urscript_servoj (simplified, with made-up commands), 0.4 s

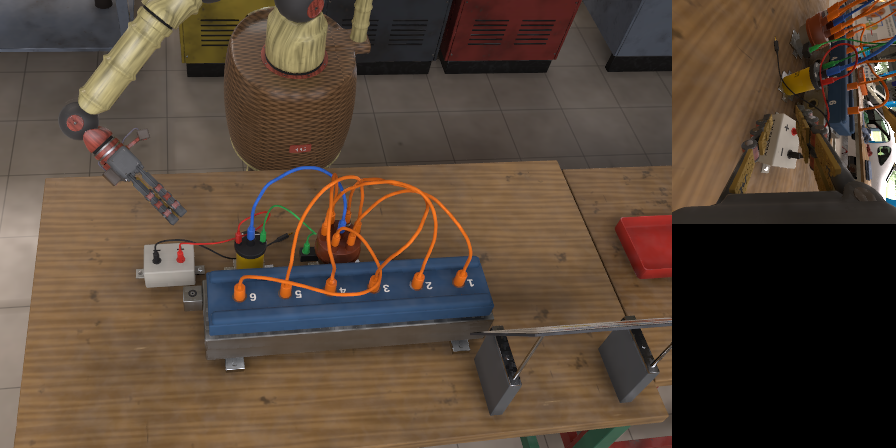R joints 58 15 77 35 52 81 -21, 513 -363 932, 52 63 -57, 61 20 77, 38. Torso joints 222. Base. Camera 1589 -351 2262, -59 21 -78, 20 97 11
servoj([1.0109, 0.2677, 1.3526, 0.6148, 0.9040, 1.4191, -0.3689])
rq_move(181)
set_torso([0.222])
set_base([0.000, 0.000, 0.0000])

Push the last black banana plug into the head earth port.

servoj([0.9281, 0.0445, 1.4762, 0.6567, 0.7069, 1.3201, -0.8351])
set_base([0.000, 0.000, 0.0001])
